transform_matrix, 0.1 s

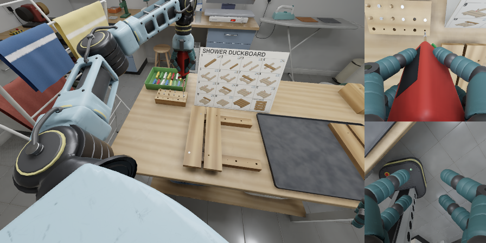R 388 -319 151, 0 1 -100, -20 -98 -1, 35, tips 19 -26 131, 19 26 131, -19 26 131, -19 -26 131. L 564 383 240, -1 -1 -100, 49 -87 1, 16, tips 21 16 129, 19 -17 130, -19 -16 129, -19 18 130. Base. Head 37 52. Camera 114 46 555, 49 38 -78, 61 -80 0
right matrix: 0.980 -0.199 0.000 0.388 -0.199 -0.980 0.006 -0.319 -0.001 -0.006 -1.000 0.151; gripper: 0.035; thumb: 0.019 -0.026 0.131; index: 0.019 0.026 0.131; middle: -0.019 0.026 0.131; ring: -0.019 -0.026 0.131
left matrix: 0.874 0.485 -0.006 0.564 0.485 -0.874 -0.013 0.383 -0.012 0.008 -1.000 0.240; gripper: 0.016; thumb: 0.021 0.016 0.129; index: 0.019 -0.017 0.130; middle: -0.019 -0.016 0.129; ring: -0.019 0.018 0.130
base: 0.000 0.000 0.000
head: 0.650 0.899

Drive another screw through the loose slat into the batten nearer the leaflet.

right matrix: 0.980 -0.199 0.000 0.388 -0.199 -0.980 0.007 -0.319 -0.001 -0.007 -1.000 0.151; middle: -0.019 0.026 0.132; ring: -0.019 -0.026 0.132
left matrix: 0.875 0.485 -0.006 0.564 0.485 -0.874 -0.013 0.371 -0.012 0.008 -1.000 0.246; gripper: 0.002; thumb: 0.018 -0.015 0.111; index: 0.019 0.027 0.098; middle: -0.019 0.029 0.089; ring: -0.019 -0.026 0.100
